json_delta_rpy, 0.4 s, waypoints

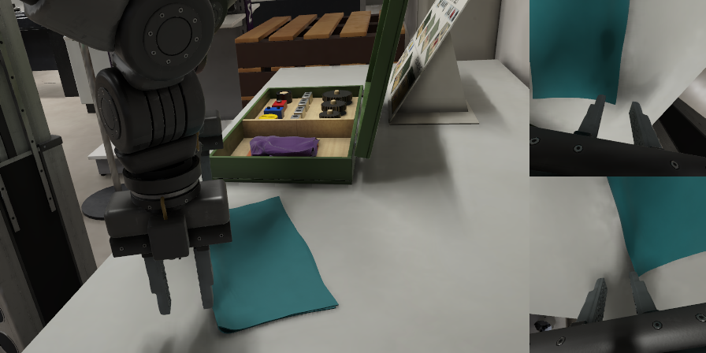R 450 -169 49, -1 0 -100, 81 58 -1, 33. L 307 36 50, -1 -2 -100, -81 -58 2, 36. Base. Camera 730 -460 356, -46 79 -41, 88 47 -9

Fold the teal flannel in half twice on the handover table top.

{"right": {"position": {"x": -25.6, "y": 18.4, "z": 20.0}, "rotation": {"roll": 2.3, "pitch": 0.4, "yaw": -22.9}, "grip": 0.34}, "left": {"position": {"x": 70.8, "y": 22.7, "z": 20.2}, "rotation": {"roll": -0.8, "pitch": -1.6, "yaw": -22.7}, "grip": 0.34}}
